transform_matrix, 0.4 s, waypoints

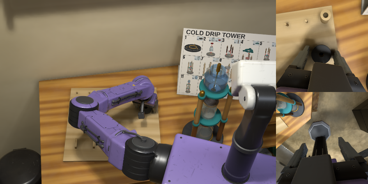R 342 -109 409, 0 0 -100, 0 -100 0, 94. L 582 358 30, 35 -1 -94, -4 -100 0, 74. Base. Camera -529 100 1377, 65 17 -74, 28 -96 2
right matrix: 1.000 -0.001 0.001 0.342 -0.001 -1.000 0.001 -0.109 0.001 -0.001 -1.000 0.409; gripper: 0.094
left matrix: 0.937 -0.036 0.347 0.582 -0.035 -0.999 -0.009 0.358 0.347 -0.004 -0.938 0.030; gripper: 0.074
base: 0.000 0.000 0.000

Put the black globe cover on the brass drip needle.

right matrix: 1.000 -0.001 0.001 0.342 -0.001 -1.000 0.000 -0.109 0.001 0.000 -1.000 0.409
left matrix: 0.937 -0.036 0.347 0.582 -0.035 -0.999 -0.009 0.358 0.347 -0.004 -0.938 0.033; gripper: 0.051
